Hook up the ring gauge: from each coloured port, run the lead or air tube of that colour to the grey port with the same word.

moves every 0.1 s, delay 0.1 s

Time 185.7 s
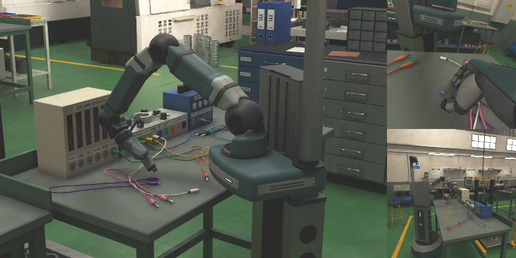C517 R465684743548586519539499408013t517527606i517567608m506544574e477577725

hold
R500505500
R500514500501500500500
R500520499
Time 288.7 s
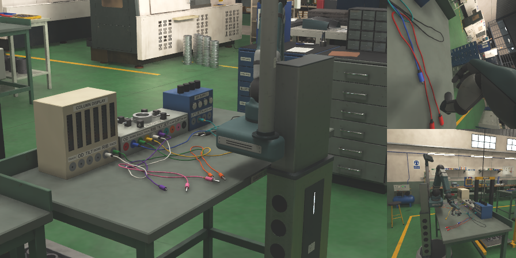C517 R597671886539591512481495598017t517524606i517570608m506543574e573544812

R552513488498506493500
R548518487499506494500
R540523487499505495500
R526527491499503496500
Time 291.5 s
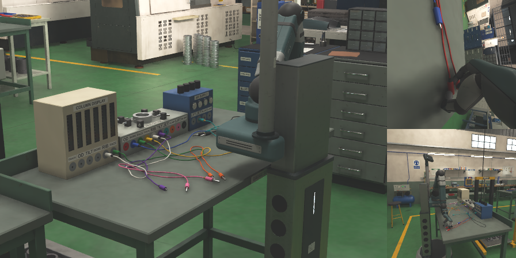C517 R622695880550586505491499600010t517527606i518560607m506543574e592561831

Ri500496501
R500502499i500496501
Ri500496501
Ri500496501
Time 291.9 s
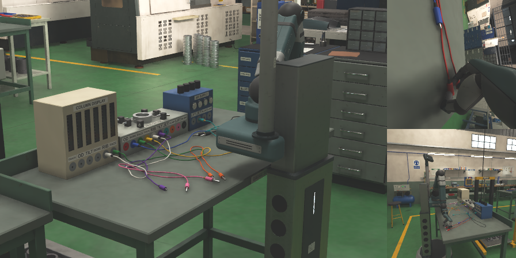C517 R622695880550586505491500600009t517526606i519556607m506543574e592561831

Rt500502500i500499500
Rt501512496i502492495m500500498
Rt502521491i503484489m500500497
Rt503524488i504481486m500500497
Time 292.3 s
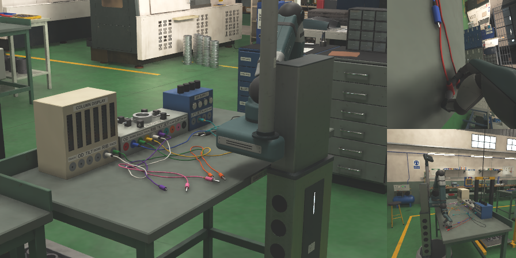C517 R622695880550586505491500600004t517529606i520554606m506543573e592561831

Rt503521488m500500497
Rt504521488i505477484m500500497
Ri505477484m500500497
Rm500500497
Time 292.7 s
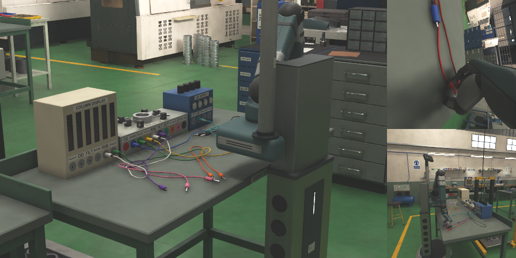C517 R622694879550587505491500600000t517534605i519555607m506544569e592561831

hold
Ri506477482m500500497
hold
R501495500
R501480500m500501498
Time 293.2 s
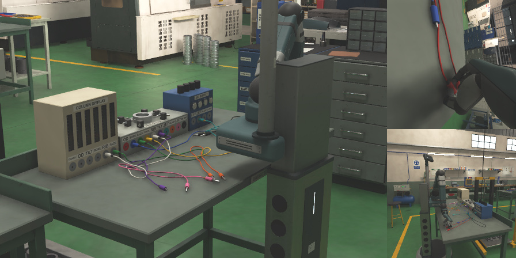C517 R622694879550587505491500600000t517534606i519555608m506544565e592561831

R497464501499497499500t503518488i505477483
R489455501496493497500t503514491i505480486m500501498
R478456503493486494500t502510494i504483489m500501497
R468462504491479490500t502507495i503485490m500501498
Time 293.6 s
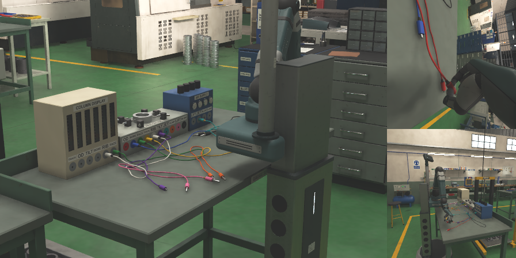C517 R619679880552585505483504598001t517534606i519555608m506545563e586551821

R460466504490474488500t502510493i504483488
R457469502489471488500t502513492i504481486m500500501
R454471501489470487500t502516490i505479484
R452473501490470488500t503518489i506477482
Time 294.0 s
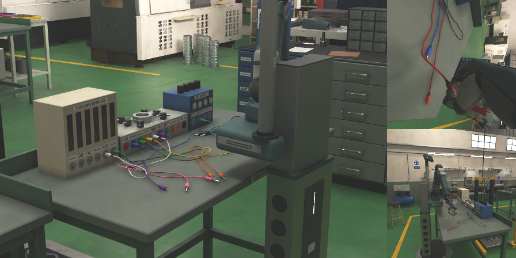C517 R602664881563576516449524582001t517534606i519555608m506545562e573542806

R450476500491470489500t503520487i506475480
R448479499492470489500
R447484497493471490500
R446488496494472492500i506476480
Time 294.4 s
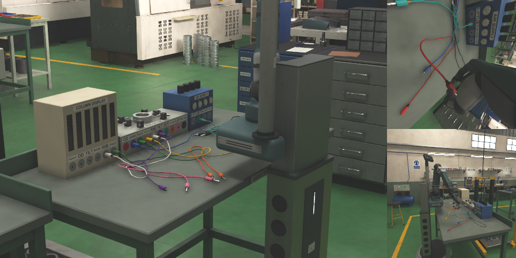C517 R582653882563568536425544549001t517534606i519555608m506545562e566538793

R444492494494473493500
R444496492495474494500
R444498490496475494500
R444499487496475494500
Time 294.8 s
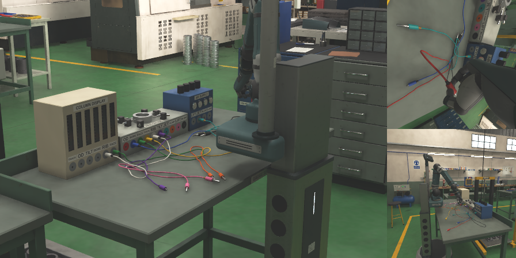C517 R559650879553565554418555514001t517534606i519555608m506545562e564537787

R445500484496475494500
R446500481496475494500
R447499477497474494500
R448499474497474494500
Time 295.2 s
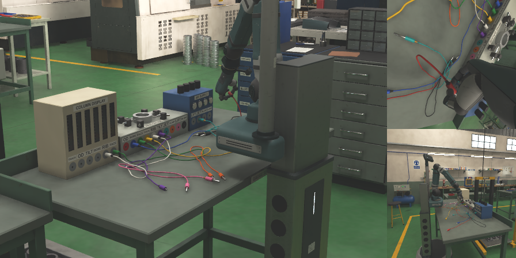C517 R537650873536565567425563481001t517534606i519555608m506545562e562537785

R450499471497474494500
R452499469498474494500
R454499467498475495500
R455499465498475495500
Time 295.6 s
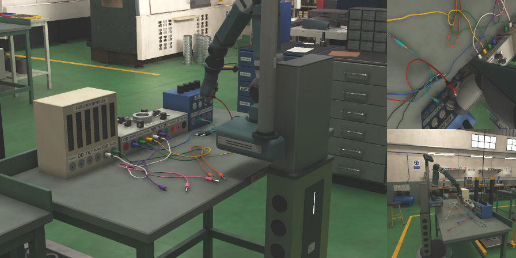C517 R517649861514565575444568453001t517534606i519555608m506545562e562537783

R457498464499476496500
R459498463500477497500
R461498462500478498500
R462498462501480499500
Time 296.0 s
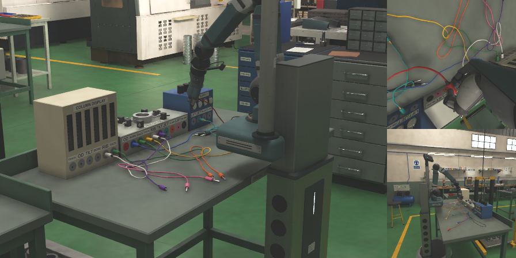C517 R500648847492565576468570437001t517534606i519555608m506545562e562537781

R464498462501481499500
R466497462501482500500
R467497461501483501500
R468497460501484502500
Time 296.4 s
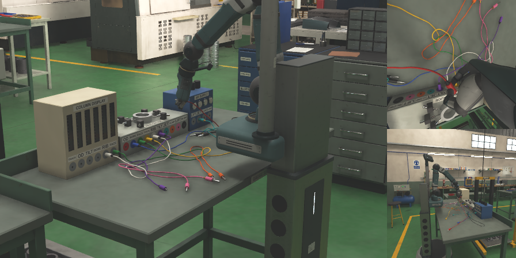C517 R485646832472564572487572432001t516534606i519555608m506545562e561537781

R470497459501484502500
R472497458501485503500
R475497457501485503500
R477497455501485502500
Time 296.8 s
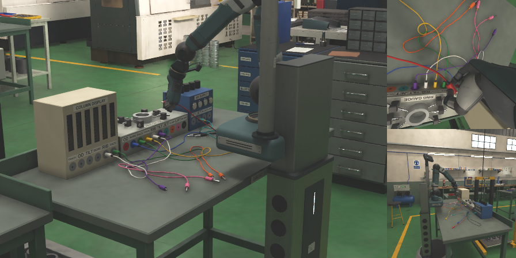C517 R472645816455561565500573432001t516534606i519555608m506545562e560537780

R479497454501485502500
R481497453501485503500
R484497453500486503500
R486497453500486502500
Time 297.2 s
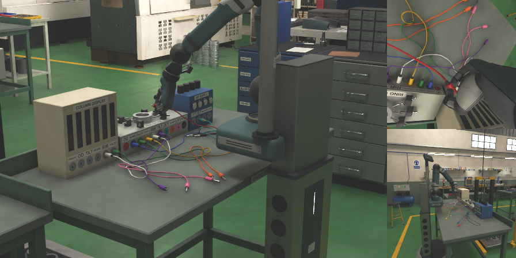C517 R464643797439558554513574434001t516534606i519555608m506545562e560537779

R487497452500486502500
R488497453500487503500t504519488i506476479
R489496454500487503500
R489495455500488503500
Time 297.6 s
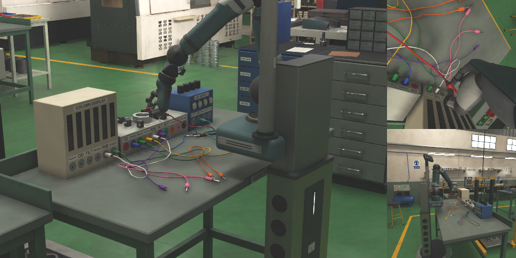C517 R458641778428556541523575438001t516534606i519555608m506545562e558537778

R489495456499489502500
R490495457499489502500
R491495458499490503500
R491494459499491503500
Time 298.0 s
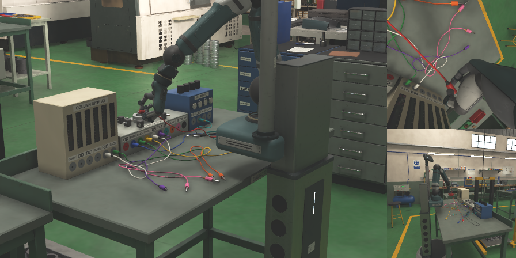C517 R453639760421553529530576443001t517534606i519555608m506545562e555538777

R491494460499491502500
R490494461499491502500
R491494462499492502500
R492494462499493502500
